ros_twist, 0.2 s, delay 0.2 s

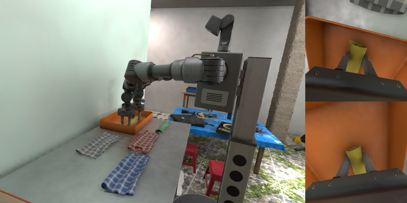R 625 -103 26, 0 1 -100, -99 -15 0, 39. L 597 80 27, 0 0 -100, 99 15 0, 39. Base. Camera -18 984 452, 41 -88 -21, -89 -44 8

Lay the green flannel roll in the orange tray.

right_twist: {linear: {x: -0.003, y: -0.001, z: 0.081}, angular: {x: 0.00, y: 0.00, z: 0.00}}
right_gripper: {position: 0.039}
left_twist: {linear: {x: -0.003, y: 0.000, z: 0.075}, angular: {x: 0.00, y: 0.00, z: 0.00}}
left_gripper: {position: 0.039}
cmd_vel: {linear: {x: 0.000, y: 0.000}, angular: {z: 0.00}}
